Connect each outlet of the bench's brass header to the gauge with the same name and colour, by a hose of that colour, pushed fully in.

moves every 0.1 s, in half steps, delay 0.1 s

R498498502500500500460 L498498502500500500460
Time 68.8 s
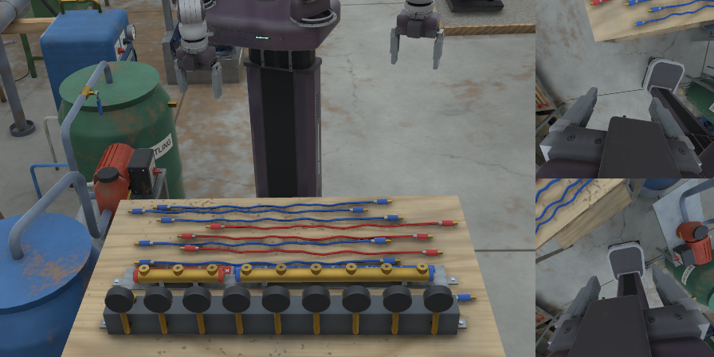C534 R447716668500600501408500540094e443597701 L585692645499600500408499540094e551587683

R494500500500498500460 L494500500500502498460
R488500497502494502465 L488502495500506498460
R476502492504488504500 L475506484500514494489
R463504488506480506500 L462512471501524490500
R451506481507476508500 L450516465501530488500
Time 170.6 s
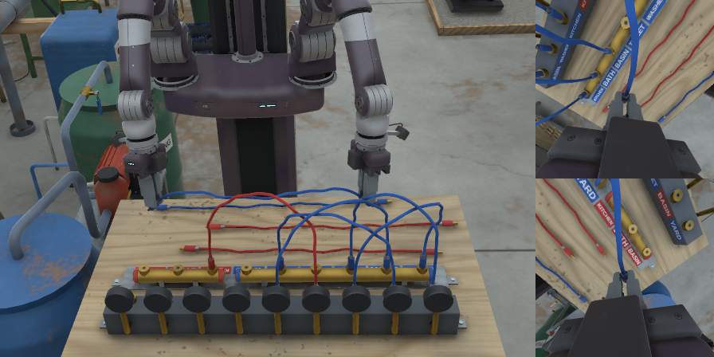C534 R426730565508597479451485414012e425623624 L544730559492599487463509592011e537626616

R503468482484518469500 L463468484486488533500
R501470482482518471500 L459470485486488531500
R505476476482516473500 L459478485488488529500
R510486467484514473500 L459488483488488527500
R523500452484514475500 L463508480488490525500
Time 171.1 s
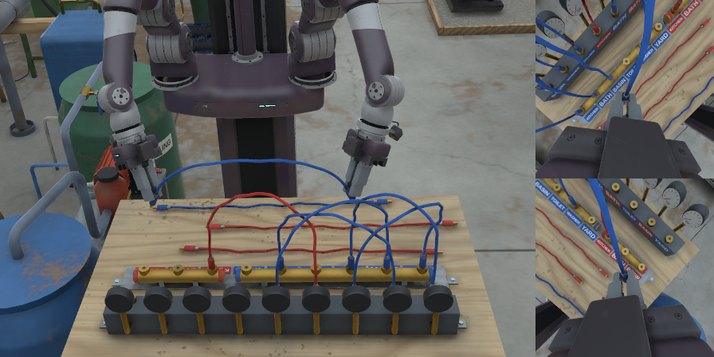C534 R428722558528588461434489426012e420621628 L535722554467590473449507586011e539624619

R536514440487512479500 L465526480489492523500
R550526431487510483500 L469542478491492521500
R557532424487510483500 L471550478491492517500
R561536420489510483500 L469554478491492517500
R561536420489508483500 L469556478491494517500
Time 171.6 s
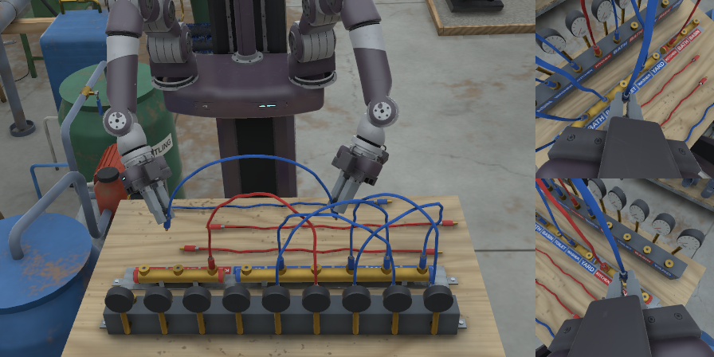C534 R438728541539576448424494435012e421632618 L526730548453579462441503581011e541631613

R559538422487508485500 L469558480491494517500
R558538426487508485500 L471556480491494515500
R548536439491508487500 L475552486493494512500
R535534456493506490500 L481546491497496508500
R522524475 L486532497498498506500
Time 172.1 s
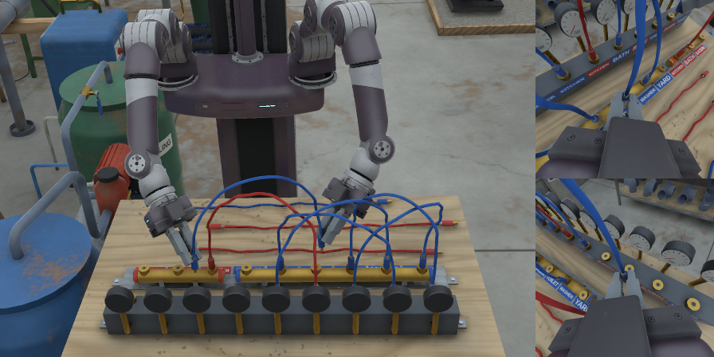C534 R452738520544565438419499441012e427652606 L519745541445569453436501577011e541646605

R511516489496502496500 L490520501
R506508498 L494510504
L498504504498500500500
R500500504
L498498502500500500500
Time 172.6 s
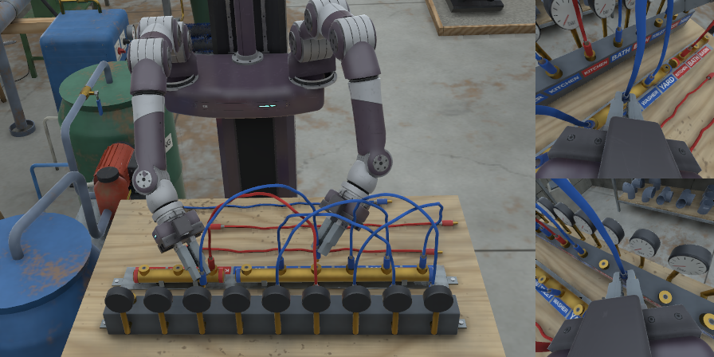C534 R456743515545562435418499443012e429658603 L517751540443567452435500576011e541652603

L498498502
hold
hold
hold
hold
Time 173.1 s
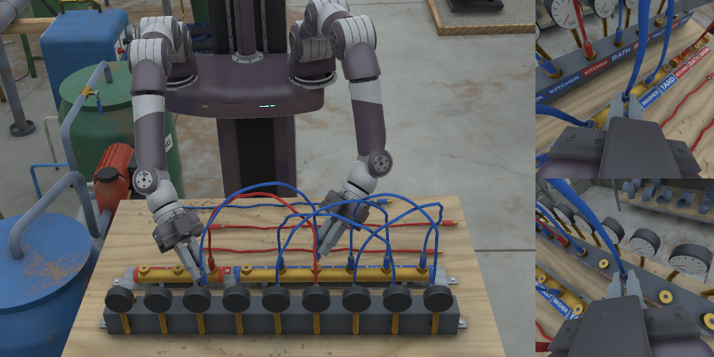C534 R456743516545562435418499443012e429658603 L517751540443567452435500576011e541652603

hold
R498500496500500498500 L496500502
R497504490498500496500 L494504500
R495506488496500496500 L494506498498502502500
R495504490496500496500 L496504498
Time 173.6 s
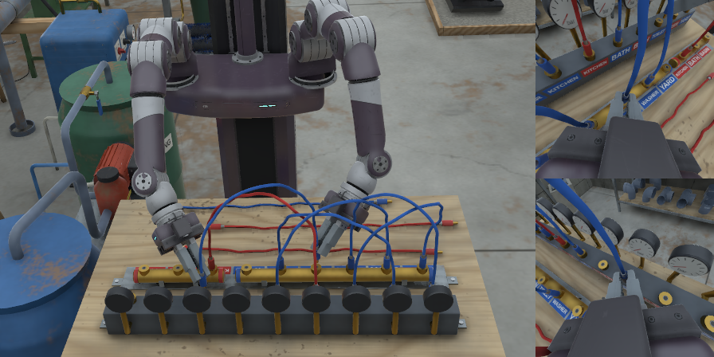C534 R456744514546561435418500443012e429660603 L516752540443567452435500576011e541653603

R498504494 L498506500
R498506500 L498508502
R498508502 L498508502
R498510502 L498508502
R500510502 L498508502
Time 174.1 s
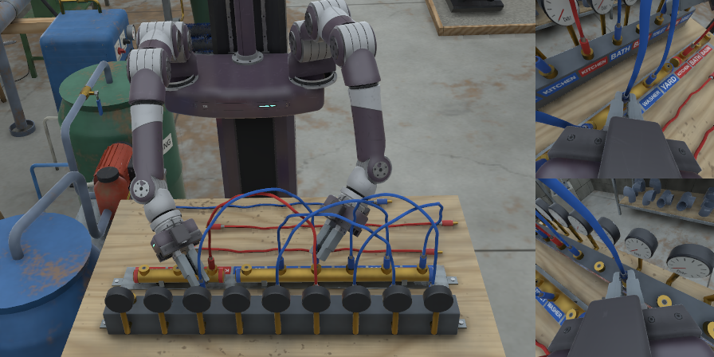C534 R455746512547559434418500443012e428664602 L516754539442566452436500577011e541655602

R498508504 L500508502
hold
R498506502
hold
hold
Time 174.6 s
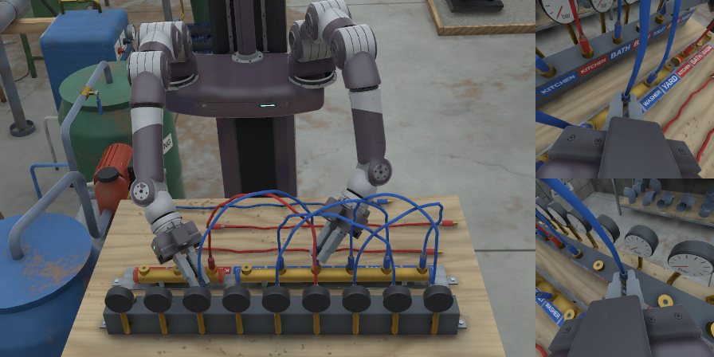C534 R455747512547559434418500442012e428666601 L516755539442565451436500577013e541657601

R498514504502502502500 L498514504502500496500
R498522504504502502500 L498522504504498496500
R498528504506498504500 L500524504506496496500
R498532506506494506500 L498530506506494496500
R498538506506484506500 L498532504506484496500
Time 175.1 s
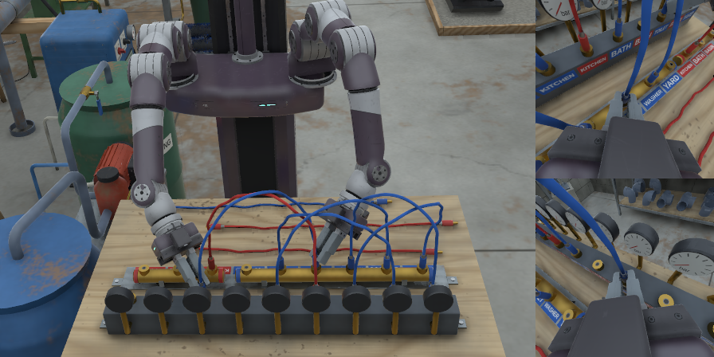C534 R455748512547559434418501442012e428667601 L516756540443566451435501576013e541658601

R498542506508472505500 L498526504508472498500
R498542504508468505500 L498528504510466495500e472494500
R496542506508472505500 L496528504508470496500e472496498
R498540506508496505500 L498528504508494496500
R500540506508522505500 L498528506510520497500
